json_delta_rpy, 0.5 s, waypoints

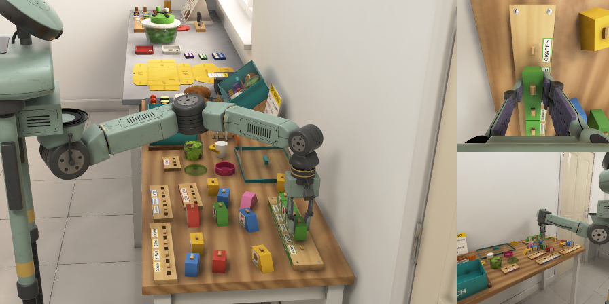R 818 -213 64, 0 0 -100, -99 15 0, 31. Base. Camera 218 -1609 926, 25 88 -40, 96 -26 3

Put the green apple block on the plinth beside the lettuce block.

{"arm": {"position": {"x": -0.6, "y": -0.2, "z": -12.8}, "rotation": {"roll": -0.1, "pitch": 0.0, "yaw": 0.0}, "grip": 0.00}, "base": {"forward": 0.1, "left": 0.1, "turn_left": 0.0}}
